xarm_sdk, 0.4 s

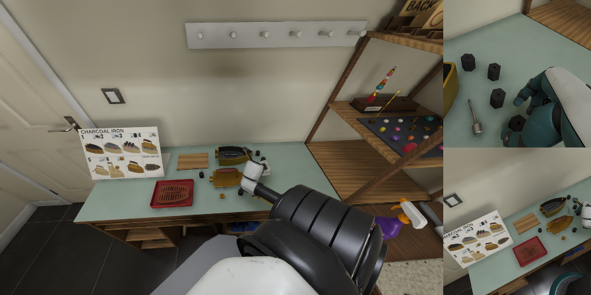R 297 -541 67, 37 -15 -92, -32 -95 3, 22, tips 16 20 124, 15 71 125, 6 44 74, -10 40 66, -21 39 60. Base. Camera 50 -59 762, 53 -46 -72, -66 -75 0
arm.set_servo_cartesian([296.9, -541.0, 67.1, 178.1, -23.7, -17.8])
arm.set_gripper_position(196)
arm.move_thumb(15.5, 20.4, 123.9)
arm.move_index(15.4, 71.3, 125.4)
arm.move_middle(6.1, 43.7, 73.9)
arm.move_ring(-10.2, 40.3, 65.9)
arm.move_little(-21.3, 39.3, 59.6)
base.move(0.0, 0.0, 0.0)

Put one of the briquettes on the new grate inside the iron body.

arm.set_servo_cartesian([280.0, -542.9, 63.0, 179.9, -25.3, -25.0])
arm.set_gripper_position(198)
arm.move_thumb(15.5, 20.2, 124.3)
arm.move_index(15.4, 72.3, 125.4)
arm.move_middle(6.1, 43.7, 74.9)
arm.move_ring(-9.2, 40.3, 66.2)
arm.move_little(-21.8, 39.2, 59.3)
